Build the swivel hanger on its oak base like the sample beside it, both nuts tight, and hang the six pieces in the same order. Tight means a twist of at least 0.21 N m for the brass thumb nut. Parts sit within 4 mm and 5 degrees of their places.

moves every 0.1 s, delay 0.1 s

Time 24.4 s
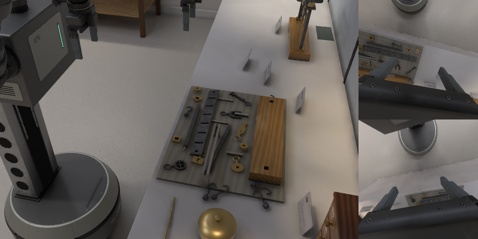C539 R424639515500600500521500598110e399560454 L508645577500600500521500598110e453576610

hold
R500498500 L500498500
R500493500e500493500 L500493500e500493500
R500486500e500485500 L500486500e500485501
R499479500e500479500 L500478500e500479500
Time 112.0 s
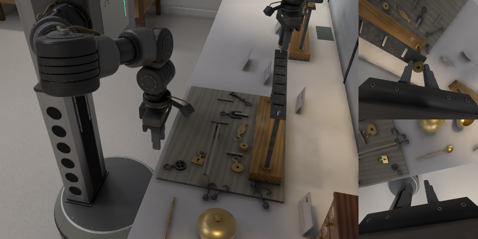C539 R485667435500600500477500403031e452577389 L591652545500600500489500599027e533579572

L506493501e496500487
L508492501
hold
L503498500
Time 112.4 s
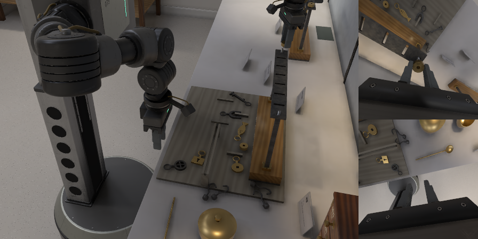C539 R485667435500600500477500403031e452577389 L593649545500600500488500599027e532580568

hold
hold
hold
hold
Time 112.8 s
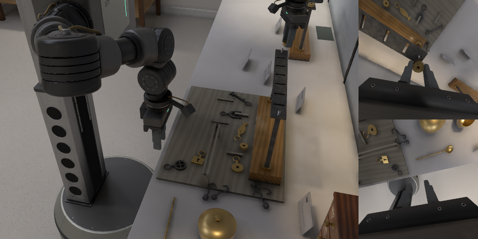C539 R486667435500600500477500403031e452577389 L594649545500600500489500599027e532580567

L496503500
L493505500e503494513
L493506500e503493515
L495505501e502494512
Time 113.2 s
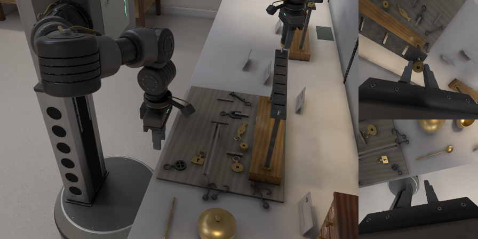C539 R486667435500600500477500403031e452577389 L592650545500600500489500599027e532580569

L497506500
L499506500
L499508500
L500510500
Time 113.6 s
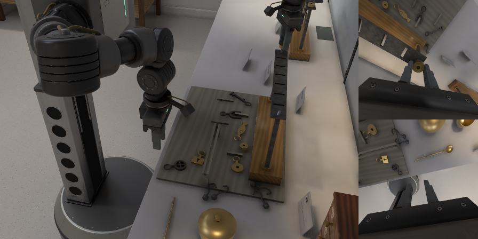C539 R485667435500600500477500403031e452577389 L591652545501600500488500599027e533578572

hold
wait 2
L501507500
L501503500
L503499500
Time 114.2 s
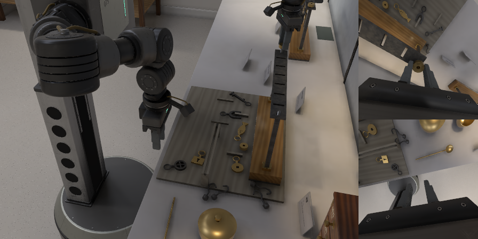C539 R485667435500600500477500403031e452577389 L591652545501600500488500599027e533578572

L504495500
L506492501
L507492501
L506495501
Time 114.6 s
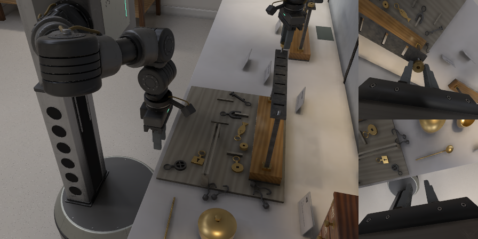C539 R486667435500600500477500403031e452577389 L593650545500600500488500599027e532579570

hold
hold
hold
hold
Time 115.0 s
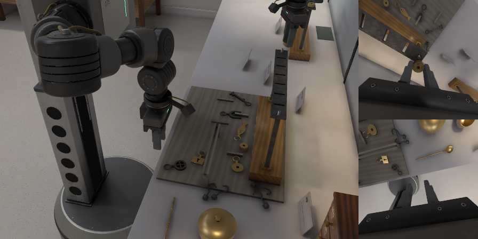C539 R486667435500600500477500403031e452577389 L594649546500600500489500599027e532580567

hold
L496503499
L492505498
L491506498
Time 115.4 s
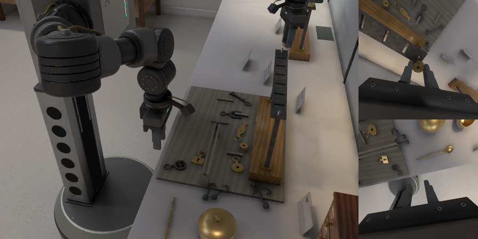C539 R485667435500600500477500403031e452577389 L593650545500600501488500599027e532580568

L493505499
L496506499
L498507500
L500507500
